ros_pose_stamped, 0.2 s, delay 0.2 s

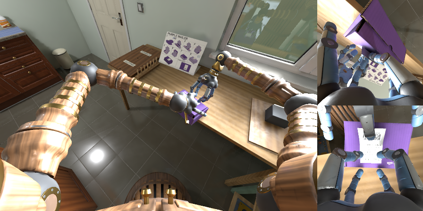R 668 -280 933, -31 37 -88, 94 -1 -34, 71, tips 0 -41 179, 41 0 179, -4 50 182, -51 3 182. L 603 -203 951, 57 -41 -71, -47 55 -69, 16, tips 0 8 179, 124 0 174, 0 -28 179, -116 0 177. Base. Head 0 52. Camera 113 -3 1558, 61 0 -79, 0 -100 0
right_pose: {position: {x: 0.6676, y: -0.2797, z: 0.9330}, orientation: {x: -0.712, y: -0.658, z: -0.012, w: 0.247}}
right_gripper: {position: 0.0714}
right_thumb: {thumb_x: 0.0000, thumb_y: -0.0412, thumb_z: 0.1788}
right_index: {index_x: 0.0406, index_y: -0.0001, index_z: 0.1789}
right_middle: {middle_x: -0.0037, middle_y: 0.0498, middle_z: 0.1819}
right_ring: {ring_x: -0.0507, ring_y: 0.0029, ring_z: 0.1816}
left_pose: {position: {x: 0.6029, y: -0.2035, z: 0.9508}, orientation: {x: -0.348, y: 0.857, z: -0.323, w: 0.202}}
left_gripper: {position: 0.0158}
left_thumb: {thumb_x: 0.0000, thumb_y: 0.0078, thumb_z: 0.1789}
left_index: {index_x: 0.1242, index_y: 0.0001, index_z: 0.1740}
left_middle: {middle_x: -0.0001, middle_y: -0.0276, middle_z: 0.1790}
left_ring: {ring_x: -0.1157, ring_y: -0.0001, ring_z: 0.1772}
base: {forward: 0.0000, left: 0.0000, turn_left: 0.000}
head: {pan: -0.001, tilt: 0.907}

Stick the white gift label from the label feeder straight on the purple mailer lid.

right_pose: {position: {x: 0.6974, y: -0.3112, z: 0.9658}, orientation: {x: -0.720, y: -0.664, z: -0.007, w: 0.203}}
right_gripper: {position: 0.0631}
right_thumb: {thumb_x: 0.0000, thumb_y: -0.0407, thumb_z: 0.1784}
right_index: {index_x: 0.0408, index_y: -0.0002, index_z: 0.1789}
right_middle: {middle_x: -0.0004, middle_y: 0.0413, middle_z: 0.1791}
right_ring: {ring_x: -0.0413, ring_y: 0.0004, ring_z: 0.1795}
left_pose: {position: {x: 0.6206, y: -0.2255, z: 0.9488}, orientation: {x: -0.349, y: 0.858, z: -0.321, w: 0.198}}
left_gripper: {position: 0.0155}
left_thumb: {thumb_x: 0.0000, thumb_y: 0.0074, thumb_z: 0.1792}
left_index: {index_x: 0.1246, index_y: 0.0000, index_z: 0.1744}
left_middle: {middle_x: -0.0001, middle_y: -0.0277, middle_z: 0.1789}
left_ring: {ring_x: -0.1161, ring_y: -0.0001, ring_z: 0.1768}
head: {pan: -0.003, tilt: 0.907}
